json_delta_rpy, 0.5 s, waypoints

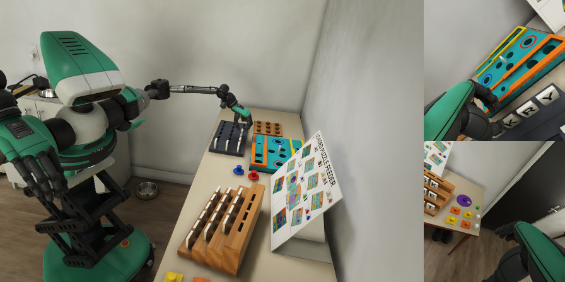R 438 -348 366, 0 0 -100, 100 0 0, 96, tips 15 -12 123, 21 106 124, 4 106 125, -13 107 122, -28 104 102. L 457 651 98, 4 11 -99, -94 -34 -7, 20, tips 15 -30 125, 23 -65 126, 6 -64 126, -10 -40 66, -22 -39 60. Base. Camera 972 -601 755, -42 77 -48, 86 51 7

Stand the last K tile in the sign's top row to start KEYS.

{"right": {"position": {"x": 0.0, "y": -0.4, "z": 0.0}}, "left": {"position": {"x": -1.1, "y": -0.1, "z": -13.9}, "rotation": {"roll": 0.2, "pitch": 0.0, "yaw": 0.1}, "thumb": {"thumb_x": 0.1, "thumb_y": 0.1, "thumb_z": 0.0}, "index": {"index_x": 0.0, "index_y": -0.1, "index_z": 0.0}, "middle": {"middle_x": 0.0, "middle_y": -0.1, "middle_z": 0.0}, "ring": {"ring_x": 0.0, "ring_y": 0.0, "ring_z": 0.2}, "little": {"little_x": 1.1, "little_y": 0.2, "little_z": -0.3}}}
